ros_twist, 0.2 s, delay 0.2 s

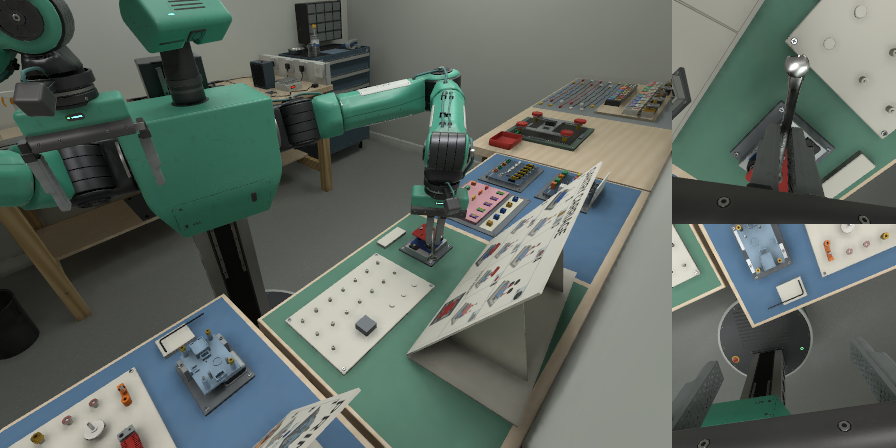R 363 -177 341, 0 0 -100, 0 -100 0, 110. L 482 366 85, 0 0 -100, -70 -72 0, 8. Camera 891 -115 556, -71 40 -58, 52 85 -5

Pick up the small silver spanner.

right_twist: {linear: {x: 0.000, y: 0.000, z: 0.000}, angular: {x: 0.00, y: 0.00, z: 0.00}}
right_gripper: {position: 0.110}
left_twist: {linear: {x: -0.001, y: -0.008, z: -0.008}, angular: {x: 0.01, y: 0.00, z: -0.17}}
left_gripper: {position: 0.000}
